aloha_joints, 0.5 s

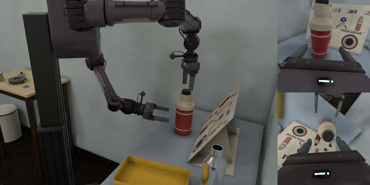R joints 93 10 -108 68 -74 9 152, 552 -48 279, 0 0 -100, 6 100 0, 85. L joints 6 13 -75 66 52 5 -147, 463 -19 107, 94 -31 -15, -32 -95 0, 110. Torso joints 926. Base. Camera 103 -1059 682, 18 91 -38, 98 -19 1
[0.108, 0.227, -1.302, 1.155, 0.912, 0.081, -2.558, 1.00, 1.622, 0.181, -1.891, 1.193, -1.297, 0.161, 2.654, 0.77, 0.926, 0.000, 0.000, 0.000]

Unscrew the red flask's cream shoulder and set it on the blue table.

[0.237, 0.102, -1.235, 0.904, 0.802, 0.122, -2.470, 1.00, 1.506, 0.094, -1.887, 1.046, -1.260, 0.100, 2.822, 0.77, 0.926, 0.000, 0.000, 0.000]
